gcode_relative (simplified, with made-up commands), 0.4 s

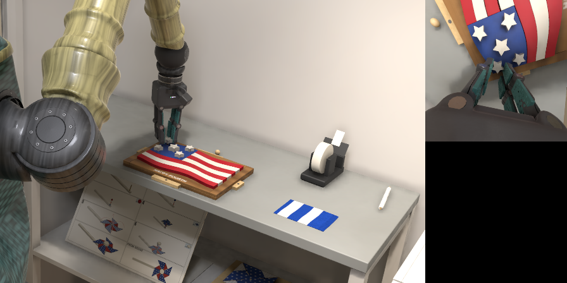R 769 -274 49, 1 0 -100, -51 86 -1, 22. Camera -892 -555 782, 91 8 -40, 13 -99 10

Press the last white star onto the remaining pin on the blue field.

G91 G1 X0.5 Y0.6 Z-5.5 A0.0 B0.0 C0.0 S0.0
